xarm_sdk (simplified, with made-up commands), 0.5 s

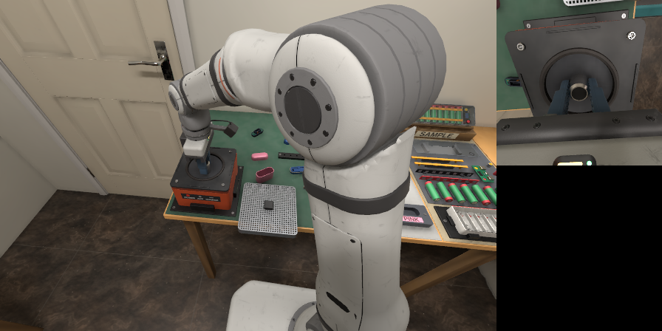R 409 343 104, 0 0 -100, -100 -3 0, 27. Base. Head 8 48. Camera 2 161 579, 66 9 -74, 14 -99 0
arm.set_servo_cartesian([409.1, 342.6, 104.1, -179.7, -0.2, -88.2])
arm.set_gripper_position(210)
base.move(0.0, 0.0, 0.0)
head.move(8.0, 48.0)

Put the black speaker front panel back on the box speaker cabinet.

arm.set_servo_cartesian([409.3, 342.6, 97.4, -179.8, -0.2, -88.2])
arm.set_gripper_position(326)
